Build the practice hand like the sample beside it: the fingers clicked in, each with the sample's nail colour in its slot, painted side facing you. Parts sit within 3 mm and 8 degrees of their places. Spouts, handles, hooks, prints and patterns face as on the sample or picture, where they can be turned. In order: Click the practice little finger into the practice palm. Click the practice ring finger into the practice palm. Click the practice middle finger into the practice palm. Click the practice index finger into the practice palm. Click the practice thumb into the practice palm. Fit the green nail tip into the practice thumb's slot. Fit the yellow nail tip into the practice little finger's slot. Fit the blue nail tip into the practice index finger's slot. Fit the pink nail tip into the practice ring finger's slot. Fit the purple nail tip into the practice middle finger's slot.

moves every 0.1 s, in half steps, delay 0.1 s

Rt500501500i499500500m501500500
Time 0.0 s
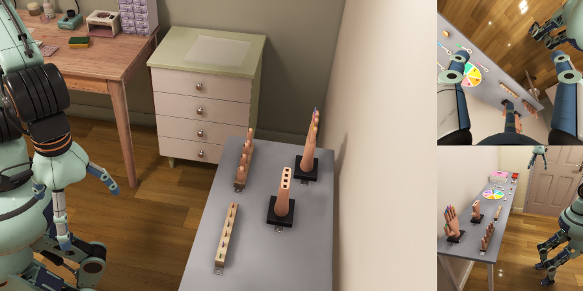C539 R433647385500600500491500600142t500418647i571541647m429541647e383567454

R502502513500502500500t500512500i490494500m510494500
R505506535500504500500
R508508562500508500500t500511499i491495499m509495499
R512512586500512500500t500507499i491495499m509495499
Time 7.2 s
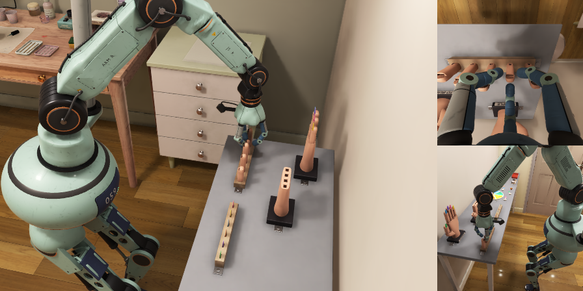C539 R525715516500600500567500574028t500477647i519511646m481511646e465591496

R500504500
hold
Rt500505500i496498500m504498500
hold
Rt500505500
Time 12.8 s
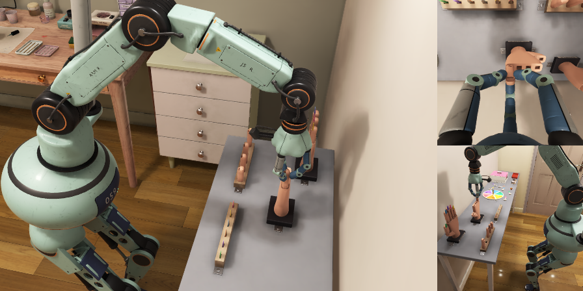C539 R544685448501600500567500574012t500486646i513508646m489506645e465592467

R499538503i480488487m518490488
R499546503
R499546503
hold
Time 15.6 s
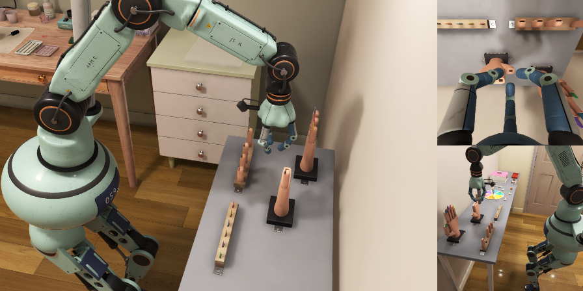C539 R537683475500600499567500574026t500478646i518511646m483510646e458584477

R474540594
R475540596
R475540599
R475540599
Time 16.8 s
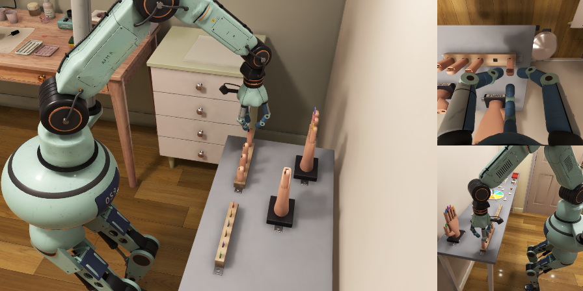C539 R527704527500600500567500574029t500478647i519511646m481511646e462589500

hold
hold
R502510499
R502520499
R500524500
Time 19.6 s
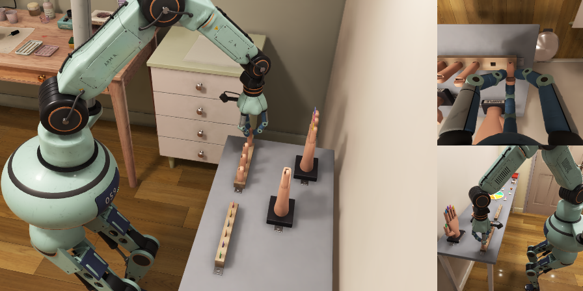C539 R527712527500600500567500574015t500485647i514509647m487508646e465593501

R500466493
R503462483
R509458460
R513454436
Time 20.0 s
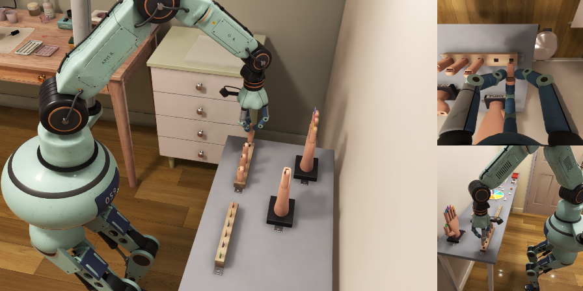C539 R527705525501600500567500574015t500485647i514509647m487508646e463589499

R516452420
R517454411
R519456410
R519454410
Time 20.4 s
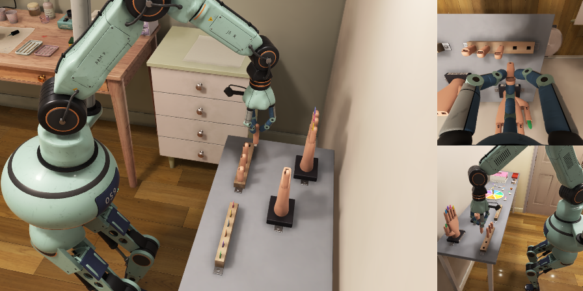C539 R531695509500600500567500574015t500485647i514509647m487508646e459585491

R518454408
R517456411
R517456411i494493497m505497498
R519454410
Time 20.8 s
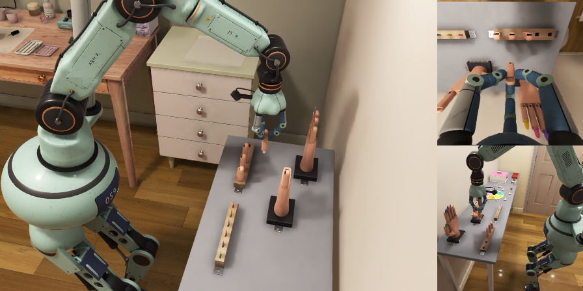C539 R535685489500600500567499574015t500485647i514509647m487508646e457583483

R521458409
R522462411t500507497i492493496
R527468412i492494496m504497498
R530478419
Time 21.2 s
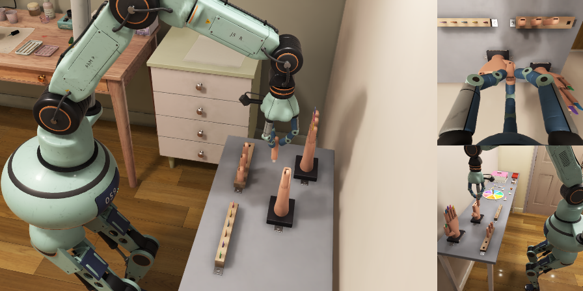C539 R540675468500600500567499574016t500485647i515508647m487508646e457584476

R526488439
R518494459
R510498479
hold
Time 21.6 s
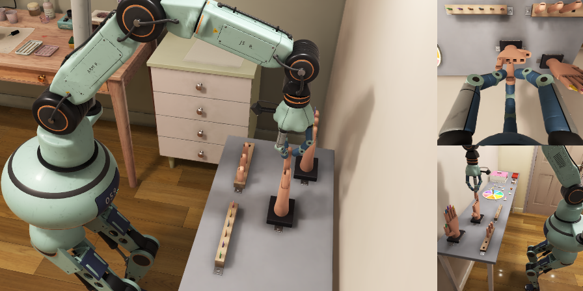C539 R545671454500600500567500574015t500485647i515508647m487508646e462588470

hold
hold
hold
R499508503500498500500
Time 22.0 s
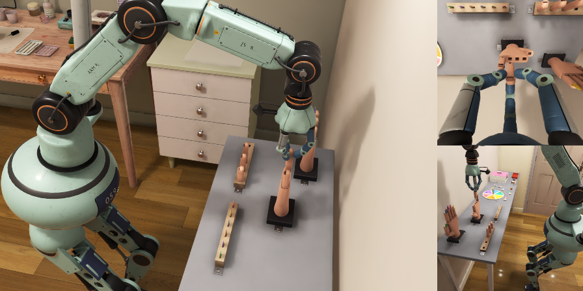C539 R546672453500600500567500574015t500485647i515508647m487508646e462589470

R498518501
R498522501
R500520500
R500516500
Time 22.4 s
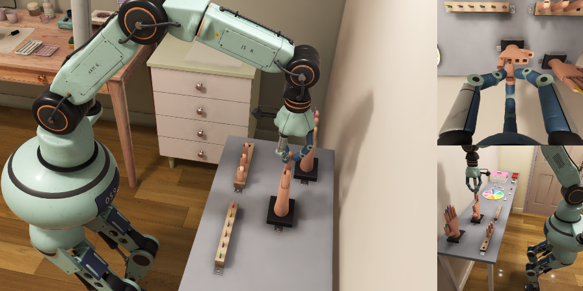C539 R545675454500600500567500575015t500485647i515508647m487508646e463589470

R500516500
R500516500
R500514500
hold
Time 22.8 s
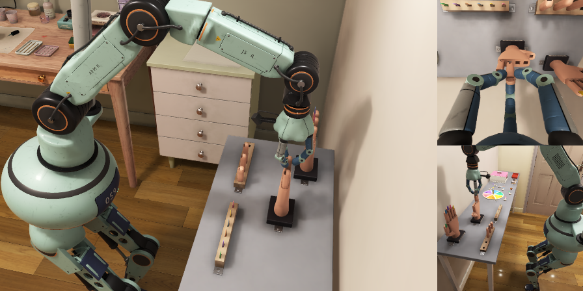C539 R546678454500600500567500575015t500485647i515508647m487508646e464590470

hold
R500500500
Rm503497498
R500502500t501508496i490492495m505496497
R500508500t501512494i486490492m510493494
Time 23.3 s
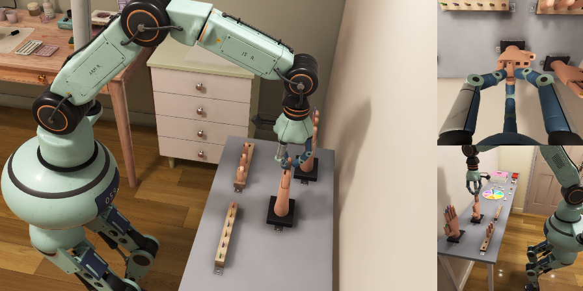C539 R545679454500600500567500575016t500485647i515508647m487508646e464590470

R500516500t501513493i485488490m513492492
R502524499t501513493m513492493
R502530499t501514493i484487490
R501538502t500515493i482489489m517491490
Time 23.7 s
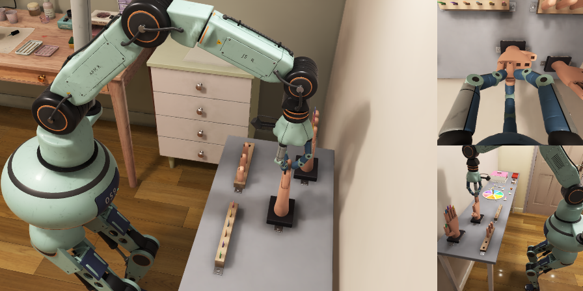C539 R545681453500600500567500574013t500486646i513508646m488506645e464591470

R501546502t500516492i480488487m519490488
Rt500516492i479487487m519489488
R502546503
hold
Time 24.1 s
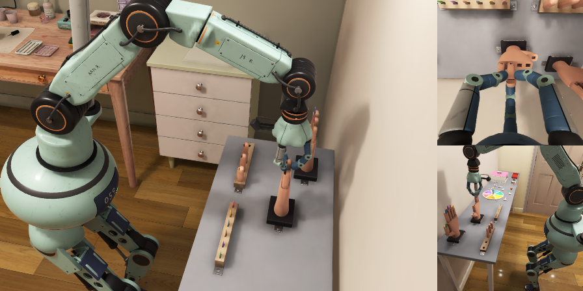C539 R545682453501600499567500574013t500487644i513510645m488508645e464591470

hold
R504532502
R502520503
R502508503501500502500
R502500503t500512495i484490491m515491492
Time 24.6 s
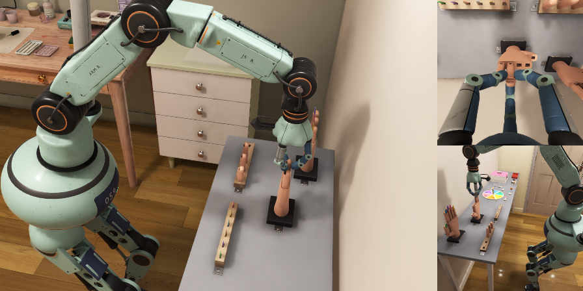C539 R545681453500600499567500574013t500486645i513509646m488507645e464591470

R501500502t500505498i494497498m505497498
Rt500500499i501501500m500501500
Rt500498499i503502500m498502500
R501502502t500498499m498502499
hold
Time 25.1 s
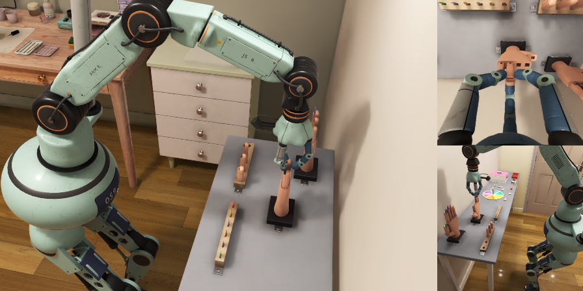C539 R545681453500600500567500575017t500484645i514510646m486508646e464591470

hold
hold
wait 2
R493494512500506500500
R484490530500512500500
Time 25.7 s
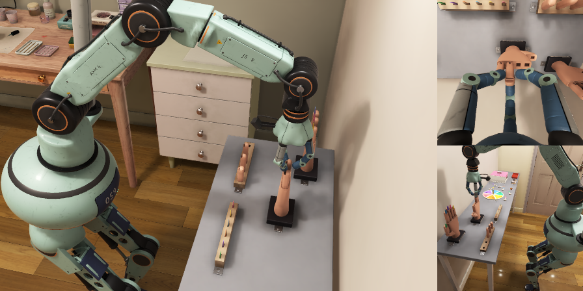C539 R546681454500600500567500574020t500483645i516511646m485509645e464591470

R470502556500518500500t500502499
R459520576500522500500t500501499i501501500
R455530583500522500500t500499500m504500499
R454534582501522502500t500497501i502501500m499501500
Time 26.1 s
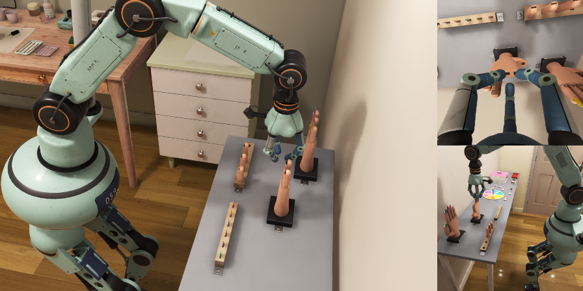C539 R540682464501600499576500565021t500483645i516511646m483509645e459585474

R455536583501524502500t500496501i502500500m498501501
R453536584503524501500t500496501i502500500m497501501
R456538585502522499500
R462540583500522500500t500499501i501500501m498501501
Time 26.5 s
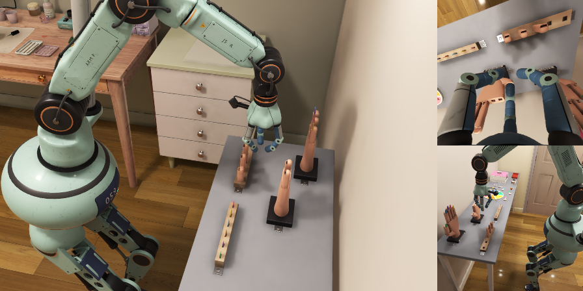C539 R529690483500600500586500551026t500479646i518511646m482510646e455581481

R471542582501522502500
R480544574501520502500
R491538559503518501500
R500528539502512499500
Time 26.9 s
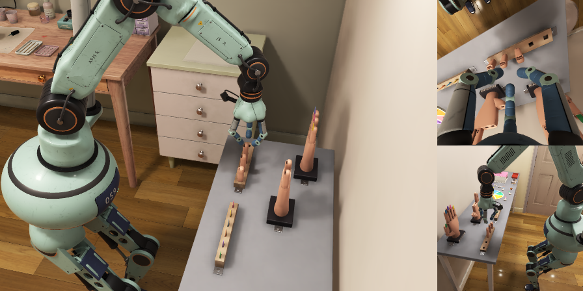C539 R523699501500600499593500536028t500478646i519511647m481511646e456582487

R502514518
hold
hold
hold
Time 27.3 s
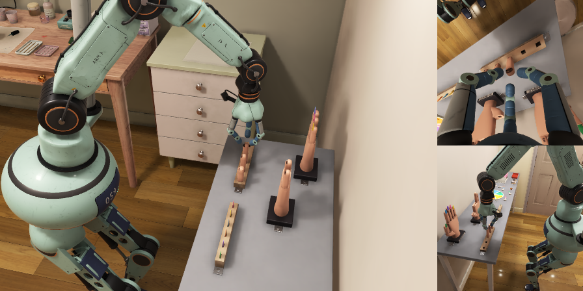C539 R523703506500600499595500531028t500478646i519511647m481511646e458584490

R500510500
R500520500
R500524500
R500524500
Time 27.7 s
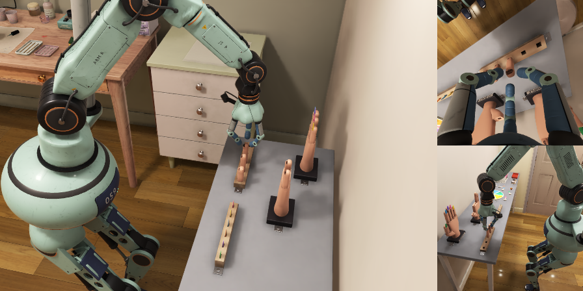C539 R523705506500600500595500531028t500478646i519511647m481511646e459585490

R500522500
R500520500
R500512500500502500500
hold
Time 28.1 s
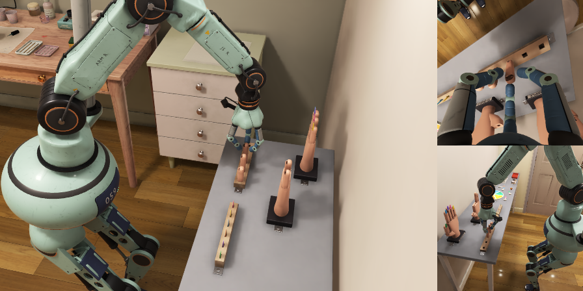C539 R523710506500600500595500531028t500478646i519511647m481511646e461587491

hold
Rt500505500i495497500m504498500
hold
Rt500505500i495497500m504498500
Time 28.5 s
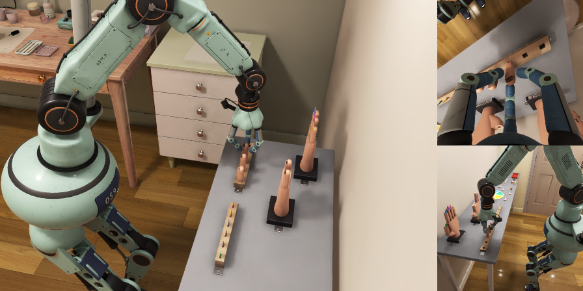C539 R523710506500600500595500530025t500480647i517510647m482510647e461587491

Rt500505500i495497499m504497500
Rt500505500i495497499m504497500
Rt500501500i499499500m501500500
Rt500504498i494496497m506497497
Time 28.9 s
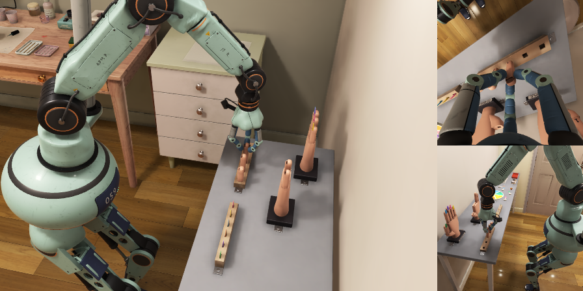C539 R523710506500600500595500531016t500485647i513508647m485509647e461587491

Rt500508495i489493493m511494493
Rt500511494i485492491m514492491
Rm513492492
Rt500509496i486494493m512492493
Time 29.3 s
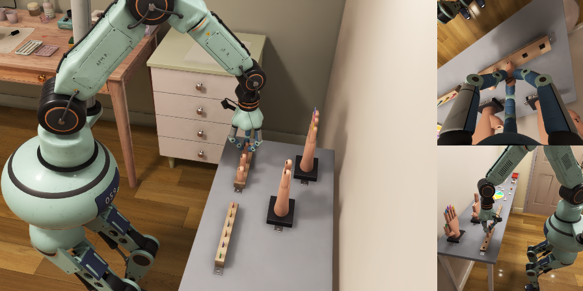C539 R523710506500600500595500531013t500486646i513506646m487508646e461587491

hold
Ri486495493
R500498500
R500486500
